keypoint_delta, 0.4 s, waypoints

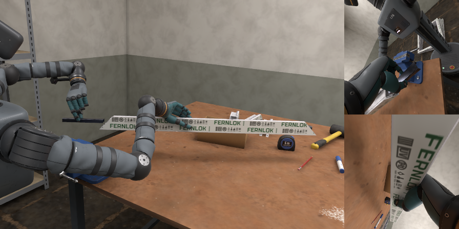R 73 377 1076, 87 49 9, -12 3 99, 38, tips 15 17 124, 19 69 125, 3 70 125, -13 60 121, -28 65 110. L -346 362 1058, 27 95 -16, -1 17 99, 9, tips 15 -30 124, 15 -64 125, 7 -45 62, -11 -43 56, -22 -42 51. Camera 526, 1 30 95, 100 -4 0

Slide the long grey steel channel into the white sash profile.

R499500500500496515503496485t499543485i500474490m501483493r500503501l500500500 L509500499500499491499502510t502480493i503520493m500500501r500500500l501501501
